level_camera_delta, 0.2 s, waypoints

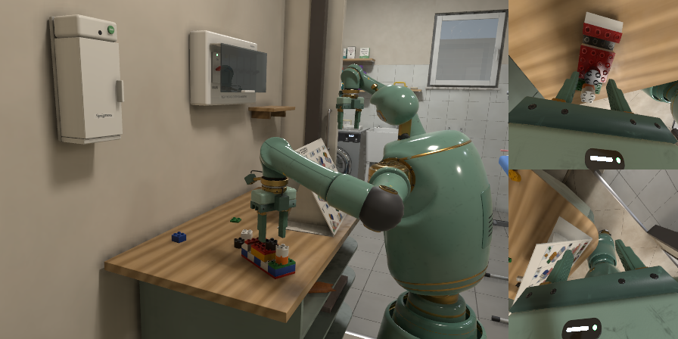R 402 143 1670, 0 100 1, 89 -1 45, 77. L 55 367 966, -1 100 1, 84 0 54, 52. Base. Camera 1276, 0 20 98, 100 -2 0

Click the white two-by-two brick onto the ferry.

R467524516504500502500 L489482532500517500499 B500500500
